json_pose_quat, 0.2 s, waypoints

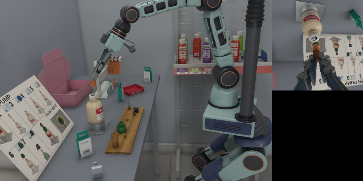R 503 386 253, 46 38 -81, -63 77 0, 8. Base. Camera -109 1242 574, 42 -83 -37, -90 -42 -7
{"arm": {"position": [0.503, 0.386, 0.253], "rotation": [0.292, -0.320, 0.895, 0.106], "gripper": 0.008}, "base": [0.000, 0.000, 0.000]}

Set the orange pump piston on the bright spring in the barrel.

{"arm": {"position": [0.505, 0.387, 0.253], "rotation": [0.298, -0.318, 0.894, 0.107], "gripper": 0.006}}
